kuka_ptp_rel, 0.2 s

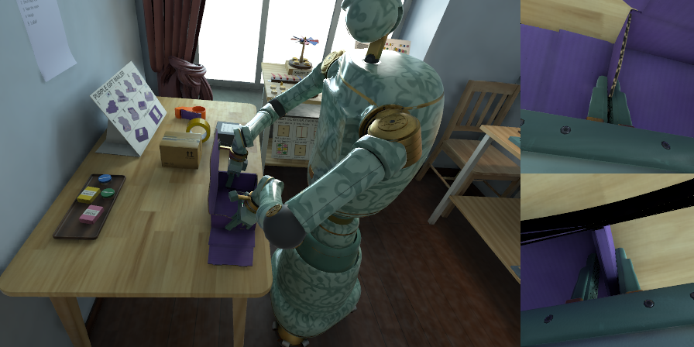R joints 44 28 -67 103 66 -105 100, 432 -106 769, 21 2 -98, -3 -100 -3, 22. L joints 69 31 -114 112 40 -87 132, 421 114 760, 56 -2 -83, -3 -100 1, 3. Torso joints 325. Base. Camera 429 785 1516, -10 -78 -61, -99 5 11

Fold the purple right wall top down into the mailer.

R: PTP_REL {A1 0.04, A2 0.18, A3 0.13, A4 0.41, A5 0.18, A6 -0.17, A7 0.20}
R: GRIP(12.9)
L: PTP_REL {A1 -0.01, A2 0.04, A3 -0.01, A4 0.03, A5 -0.05, A6 0.03, A7 0.00}
L: GRIP(0.0)
